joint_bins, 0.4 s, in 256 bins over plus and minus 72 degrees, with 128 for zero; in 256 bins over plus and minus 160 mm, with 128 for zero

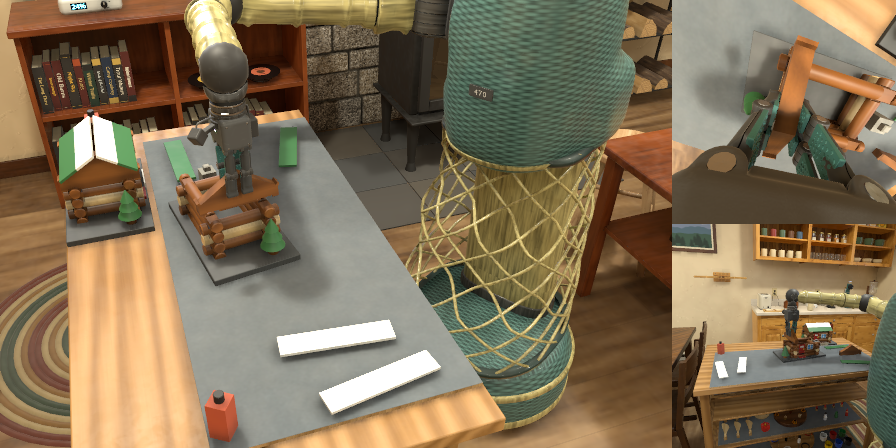R joints 96 45 90 99 95 94 77, 774 -193 168, 0 0 -100, -38 -93 0, 21. Torso joints 597. Base. Camera 1498 678 851, -62 -53 -57, -65 76 -1

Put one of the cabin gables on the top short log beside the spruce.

126 128 126 129 126 125 127 27 128 128 128 128
